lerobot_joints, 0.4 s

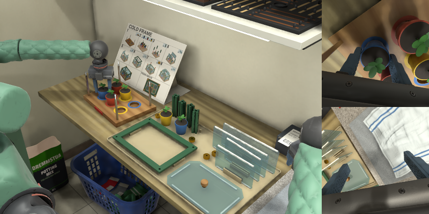R joints 113 80 -87 106 -80 93 -135, 679 -558 247, 31 14 -94, -27 -94 -23, 110. L joints 119 72 -115 112 98 -89 82, 674 466 61, 1 0 -100, 69 -72 1, 54. Torso joints 492. Base. Camera -43 -835 920, 53 64 -55, 77 -64 0
{"right_j1.pos": 112.8, "right_j2.pos": 80.4, "right_j3.pos": -87.0, "right_j4.pos": 106.0, "right_j5.pos": -80.0, "right_j6.pos": 92.8, "right_j7.pos": -134.5, "right_grip.pos": 100, "left_j1.pos": 119.1, "left_j2.pos": 72.2, "left_j3.pos": -115.1, "left_j4.pos": 112.5, "left_j5.pos": 98.4, "left_j6.pos": -88.5, "left_j7.pos": 82.4, "left_grip.pos": 49, "t1.pos": 492.0, "forward.pos": 0.0, "left.pos": 0.0, "turn_left.pos": 0.0}

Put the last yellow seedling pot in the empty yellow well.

{"right_j1.pos": 112.8, "right_j2.pos": 80.4, "right_j3.pos": -87.0, "right_j4.pos": 106.1, "right_j5.pos": -80.0, "right_j6.pos": 92.8, "right_j7.pos": -134.5, "right_grip.pos": 100, "left_j1.pos": 119.3, "left_j2.pos": 72.1, "left_j3.pos": -114.9, "left_j4.pos": 112.5, "left_j5.pos": 98.6, "left_j6.pos": -88.8, "left_j7.pos": 82.4, "left_grip.pos": 63, "t1.pos": 492.1, "forward.pos": 0.0, "left.pos": 0.0, "turn_left.pos": 0.0}
